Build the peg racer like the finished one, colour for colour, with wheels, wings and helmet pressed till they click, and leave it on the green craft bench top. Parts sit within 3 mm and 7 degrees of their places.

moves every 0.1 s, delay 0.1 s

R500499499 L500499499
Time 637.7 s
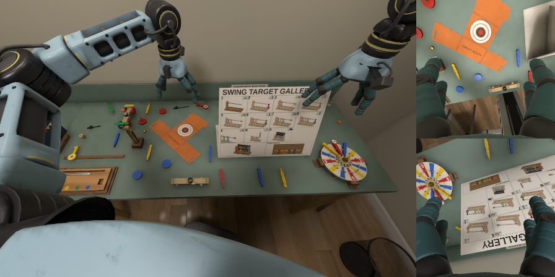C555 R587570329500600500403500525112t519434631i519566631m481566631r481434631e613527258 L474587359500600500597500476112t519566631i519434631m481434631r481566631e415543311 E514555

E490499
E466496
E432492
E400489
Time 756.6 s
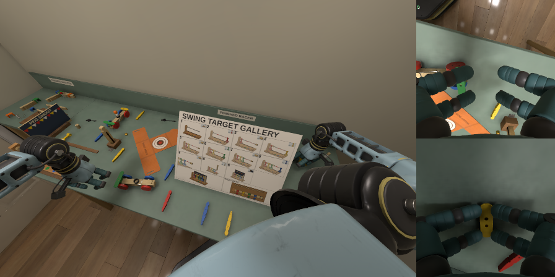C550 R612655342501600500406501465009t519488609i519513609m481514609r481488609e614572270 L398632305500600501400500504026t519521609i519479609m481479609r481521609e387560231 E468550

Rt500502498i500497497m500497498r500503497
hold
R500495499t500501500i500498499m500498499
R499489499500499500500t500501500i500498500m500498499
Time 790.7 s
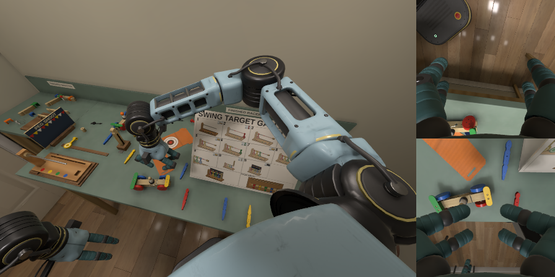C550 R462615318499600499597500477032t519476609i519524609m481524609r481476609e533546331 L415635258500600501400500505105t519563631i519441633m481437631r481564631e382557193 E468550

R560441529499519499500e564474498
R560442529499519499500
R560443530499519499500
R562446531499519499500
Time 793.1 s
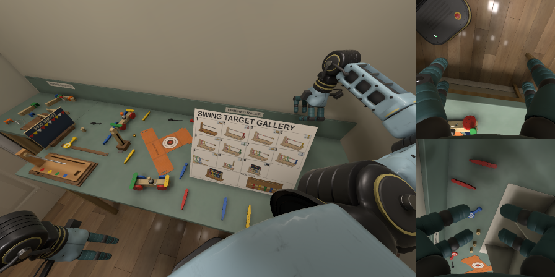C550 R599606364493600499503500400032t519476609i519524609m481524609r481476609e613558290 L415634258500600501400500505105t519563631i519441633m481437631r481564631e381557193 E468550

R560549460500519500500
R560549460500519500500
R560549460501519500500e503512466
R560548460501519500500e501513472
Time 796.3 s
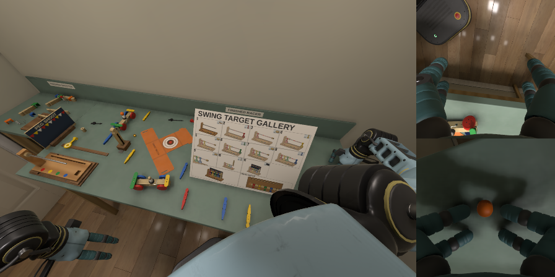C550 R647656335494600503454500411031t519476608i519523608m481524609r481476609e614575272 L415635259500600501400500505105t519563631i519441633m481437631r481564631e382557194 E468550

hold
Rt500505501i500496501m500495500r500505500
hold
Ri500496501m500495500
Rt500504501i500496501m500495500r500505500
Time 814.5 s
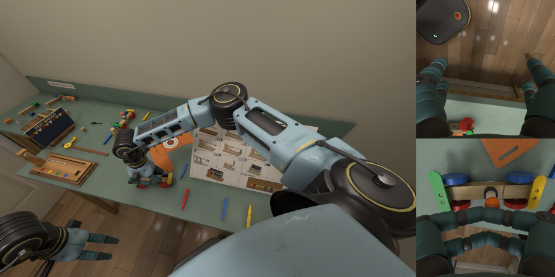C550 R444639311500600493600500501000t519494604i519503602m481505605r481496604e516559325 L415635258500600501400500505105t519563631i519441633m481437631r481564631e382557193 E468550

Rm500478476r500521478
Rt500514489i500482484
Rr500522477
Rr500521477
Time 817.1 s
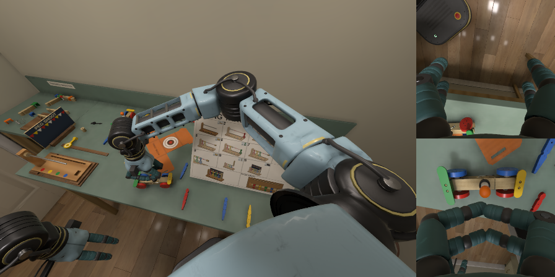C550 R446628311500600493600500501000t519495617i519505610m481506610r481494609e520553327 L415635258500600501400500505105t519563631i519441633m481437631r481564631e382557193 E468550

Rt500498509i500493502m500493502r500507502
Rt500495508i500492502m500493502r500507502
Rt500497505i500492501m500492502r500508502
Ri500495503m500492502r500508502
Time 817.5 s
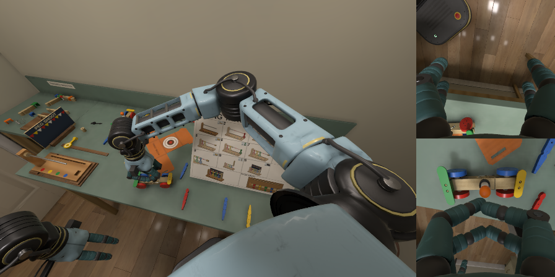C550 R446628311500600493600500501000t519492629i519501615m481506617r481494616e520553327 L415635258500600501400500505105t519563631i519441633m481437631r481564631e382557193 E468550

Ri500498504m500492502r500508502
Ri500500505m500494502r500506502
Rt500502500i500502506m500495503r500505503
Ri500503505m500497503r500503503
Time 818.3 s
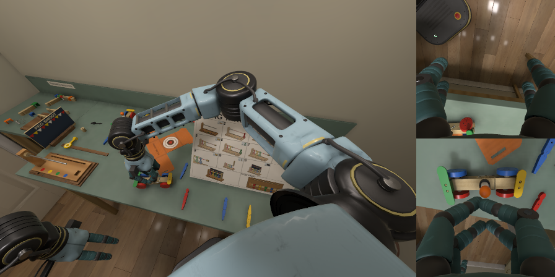C550 R446628311500600493600500501000t518488632i519502625m481509630r481492629e520553327 L415635258500600501400500505105t519563631i519441633m481437631r481564631e382557193 E468550

hold
Rm500502500
hold
hold
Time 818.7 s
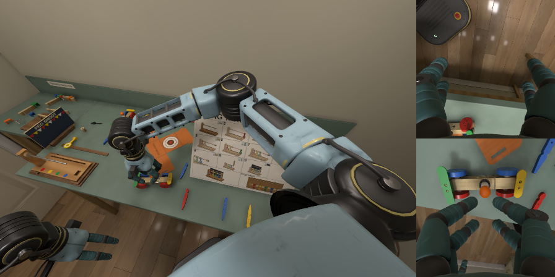C550 R446628311500600493600500501019t518482631i519518631m481518631r481482631e520553327 L415635258500600501400500505105t519563631i519441633m481437631r481564631e382557193 E468550

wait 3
Rt500508500i500492500m500492500r500508500
hold
Rr500507500
hold
hold
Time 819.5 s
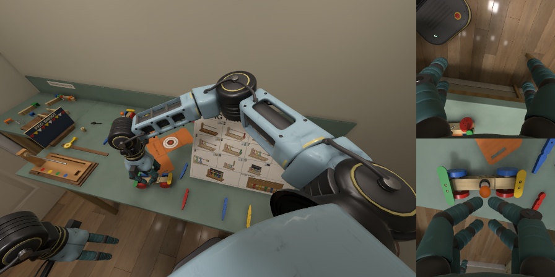C550 R446628311500600493600500501004t518490631i519510631m481510631r481490631e520553327 L415635258500600501400500505105t519563631i519441633m481437631r481564631e382557193 E468550

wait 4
R501503500
R501506501
R501508502
R501507501
R501506500
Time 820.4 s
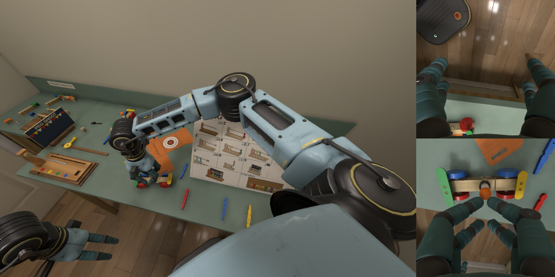C550 R446629311500600493600500501004t518490631i519510631m481510631r481490631e519554327 L415635258500600501400500505105t519563631i519441633m481437631r481564631e382557193 E468550

R501504500
R502504500
R502503500
R502504500
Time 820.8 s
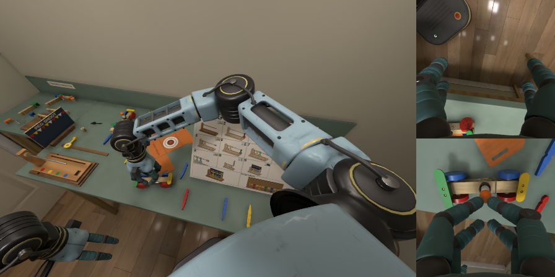C550 R446631311500600493600500501004t518490631i519510631m481510631r481490631e519555326 L415635258500600501400500505105t519563631i519441633m481437631r481564631e382557193 E468550

R501504500t500501500
hold
Rt500502499i500499501
hold
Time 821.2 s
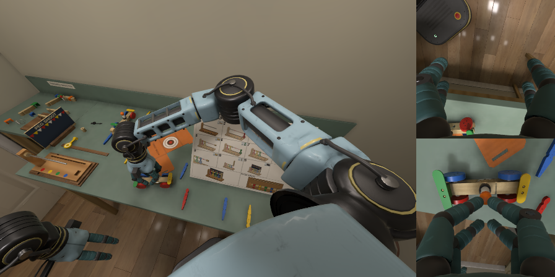C550 R446632311500600493600500501004t518490632i519510631m481510631r481490631e519555326 L415635258500600501400500505105t519563631i519441633m481437631r481564631e382557193 E468550

Ri500497501
Rt500502499i500495500
Ri500494498
hold
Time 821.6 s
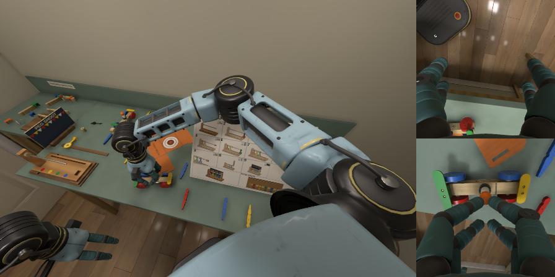C550 R446632311500600493600500501004t518490631i519511633m481510631r481490631e519555327 L415635258500600501400500505105t519563631i519441633m481437631r481564631e382557193 E468550

hold
R502504499
R502505499
R502507499
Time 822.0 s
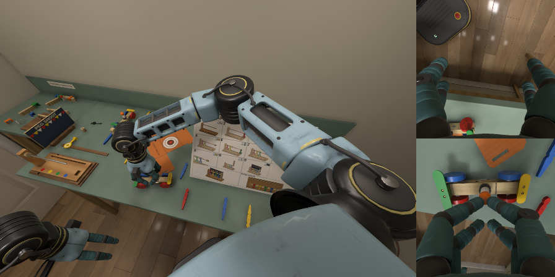C550 R446632311500600494600500501003t518490631i519509632m481510631r481490631e519555327 L415635258500600501400500505105t519563631i519441633m481437631r481564631e382557193 E468550

R502508499t500500501i500500499
R502508500t500501501
Ri500498498
R502506500t501502501i500496498
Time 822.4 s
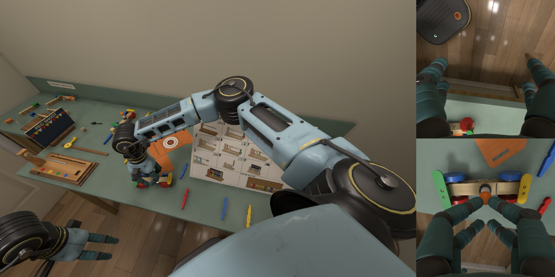C550 R446633312500600494600500501005t518490631i519511631m481510631r481490631e518556327 L415635258500600501400500505105t519563631i519441633m481437631r481564631e382558193 E468550

Rt501502501i500493498
Ri500491499
hold
hold
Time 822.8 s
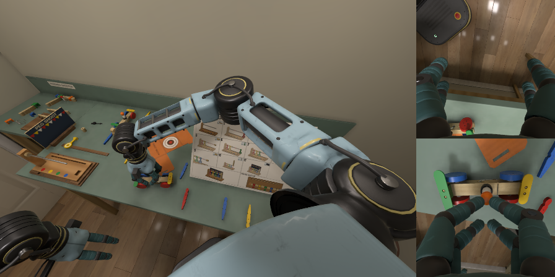C550 R446633312500600494600501501005t519491632i519512631m481510631r481490631e518556327 L415635258500600501400500505105t519563631i519441633m481437631r481564631e382558194 E468550

R502509500
R502511500
R503513500
R503514500t500500498i500497499
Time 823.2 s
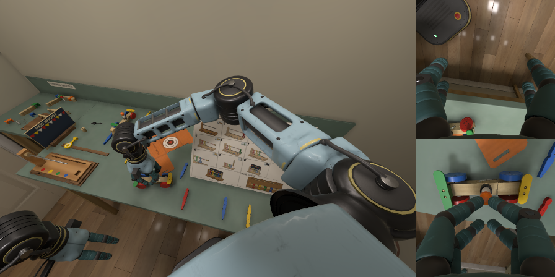C550 R446633312499600494600501501005t519490632i519511632m481510631r481490631e518556327 L415635259500600501400500505105t519563631i519441633m481437631r481564631e382558194 E468550

R503514500t499501497i500496498
Rt499501496i500495497
R502513500t499502498i500494498
Rt500504500i500493499
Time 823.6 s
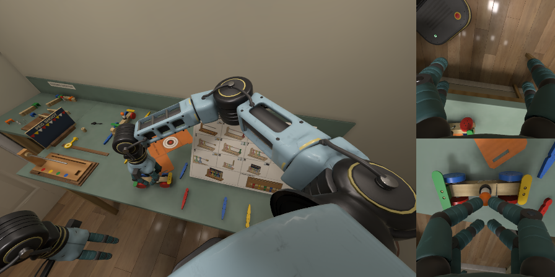C550 R446634312500600495600501501005t518489629i519511630m481510631r481490631e518556327 L415635259500600501400500505105t519563631i519441633m481437631r481564631e381558194 E468550

Rt501506503i500492501
R502511500
hold
Rt500501500i500498500
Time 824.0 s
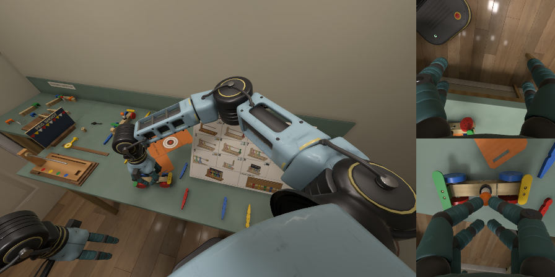C550 R445633312499600495600501501005t518490631i519511631m481510631r481490631e518556327 L415635259500600501400500505105t519563631i519441633m481437631r481564631e381558194 E468550

R503515500i500496499
R503516500t500501498i500495498
Ri500493498
Rt501502500i500491498
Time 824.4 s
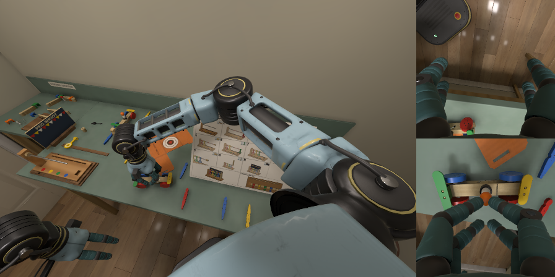C550 R445633312499600495600501501005t518490631i519511631m481510631r481490631e518556327 L415635259500600501400500505105t519563631i519441633m481437631r481564631e381558194 E468550

Rt501504501i500490499
hold
hold
R502512501
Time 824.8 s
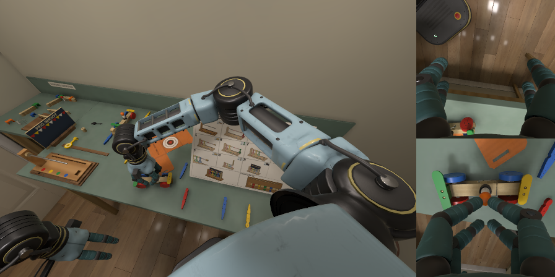C550 R445633312499600496600501501005t519489631i519510631m481510631r481490631e517556327 L415635259500600501400500505105t519563631i519441633m481437631r481564631e381558194 E468550

R502509501
R502505500
R502502500
R502499500
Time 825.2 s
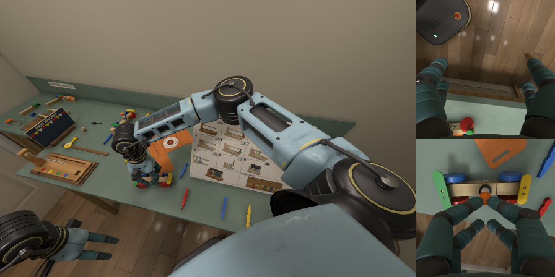C550 R446633312500600495600500501005t519489632i519510632m481510631r481490631e518556327 L415635259500600501400500505105t519563631i519441633m481437631r481564631e382558194 E468550

R502496500t500502499i500499499
R502493499t499503498i500499498
R502490499t499505498i500499497
R502488499t499504498i500499497
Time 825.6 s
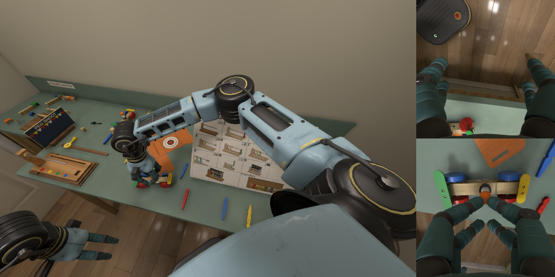C550 R446631311500600493600500501002t518491631i519509631m481510631r481490631e519555326 L415635258500600501400500505105t519563631i519441633m481437631r481564631e382557193 E468550

R502487499t500501500i500500499
Rt500498501i500501501
hold
hold
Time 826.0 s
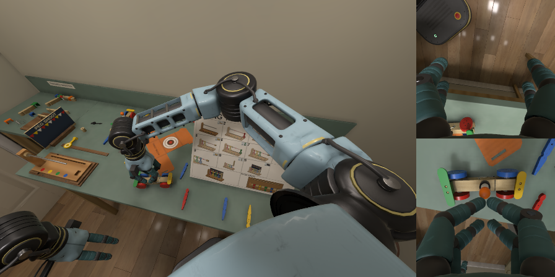C550 R446628311500600493600500501001t518492630i519509630m481510631r481490631e520553327 L415635258500600501400500505105t519563631i519441633m481437631r481564631e382557193 E468550

R501499500i500500501
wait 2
R501489502t501484495i500517492m500517492r500482492
R501478505t501480483i500519482m500519482r500481482
R501470508t500483483
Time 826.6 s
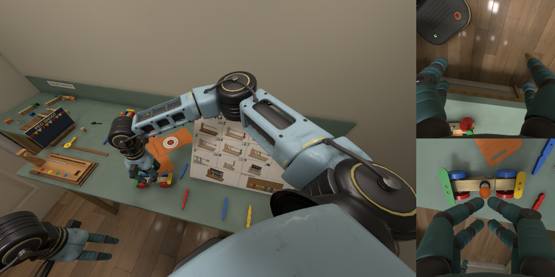C550 R446627311500600493600500501008t518488630i519513630m481513630r481487630e520553327 L415635258500600501400500505105t519563631i519441633m481437631r481564631e382557193 E468550

R502468508t498491490i500509491m500509491r500491491
R502477506t498498498i500498496m500498496r500502496
R502487503t500500498i500500497m500500497r500500497
Rt500508496i500489495m500489495r500511495
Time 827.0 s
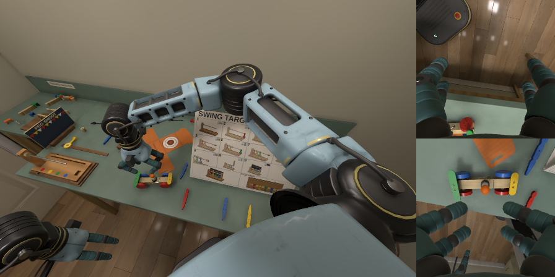C550 R446618314500600493600500501040t519471615i519528615m481528615r481472615e521549328 L415635258500600501400500505105t519563631i519441633m481437631r481564631e382557193 E468550

Rt500516490i500478486m500478486r500522486
Rt500503498i500496497m500496497r500504497
Rt500497499i500506499m500506499r500494499
Rt500489504i500515505m500515505r500485505
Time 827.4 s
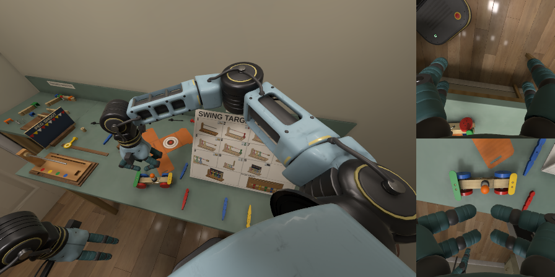C550 R446616314500600493600500501013t519483608i519512607m481512607r481487607e521548328 L415635258500600501400500505105t519563631i519441633m481437631r481564631e382557193 E468550

Ri500511504
hold
Rm500503501
hold
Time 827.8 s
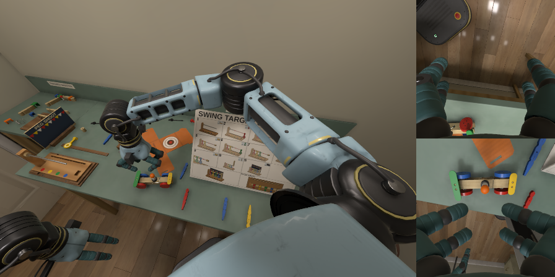C550 R446617314500600493600500501038t519472612i519526612m481526611r481474612e521548328 L415635258500600501400500505105t519563631i519441633m481437631r481564631e382557193 E468550

hold
hold
hold
hold
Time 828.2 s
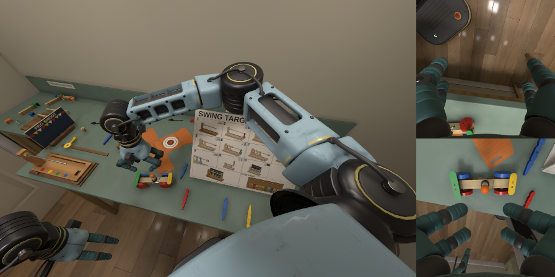C550 R446617314500600493600500501039t519472612i519527612m481527612r481473612e521548328 L415635258500600501400500505105t519563631i519441633m481437631r481564631e382557193 E468550

hold
hold
hold
hold
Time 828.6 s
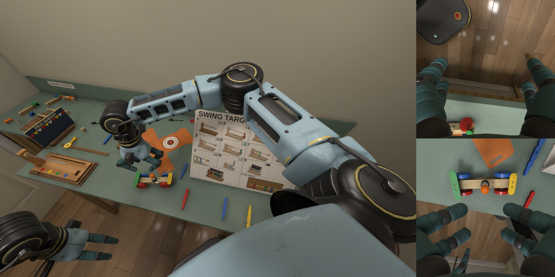C550 R446617314500600493600500501039t519472612i519527612m481528612r481473612e521548328 L415635258500600501400500505105t519563631i519441633m481437631r481564631e382557193 E468550

done
